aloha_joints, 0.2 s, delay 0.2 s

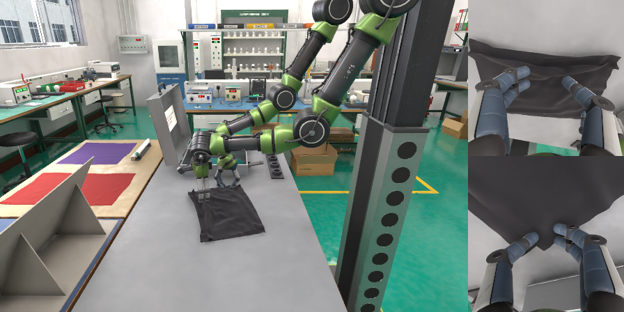R joints -9 23 45 16 -105 23, 491 -124 18, 0 1 -100, 97 -26 0, 24, tips 0 -21 145, 12 20 146, -12 20 147. L joints -10 18 66 39 -68 107, 581 70 88, 0 -1 -100, 29 -96 1, 51, tips 0 35 146, 12 -33 147, -12 -33 147. Torso joints 793. Base. Camera 449 1000 634, 1 -92 -39, -100 -1 -1
[-0.170, 0.309, 1.144, 0.673, -1.180, 1.863, 0.40, 0.000, 0.035, 0.146, 0.012, -0.033, 0.147, -0.012, -0.033, 0.147, -0.158, 0.397, 0.793, 0.280, -1.831, 0.396, 0.19, 0.000, -0.021, 0.145, 0.012, 0.020, 0.146, -0.012, 0.020, 0.147, 0.793, 0.000, 0.000, 0.000]

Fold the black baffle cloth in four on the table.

[-0.170, 0.308, 1.148, 0.673, -1.182, 1.865, 0.41, 0.000, 0.035, 0.146, 0.012, -0.034, 0.147, -0.012, -0.034, 0.147, -0.164, 0.338, 0.886, 0.286, -1.863, 0.413, 0.19, 0.000, -0.021, 0.145, 0.012, 0.020, 0.147, -0.012, 0.020, 0.147, 0.792, 0.000, 0.000, 0.000]
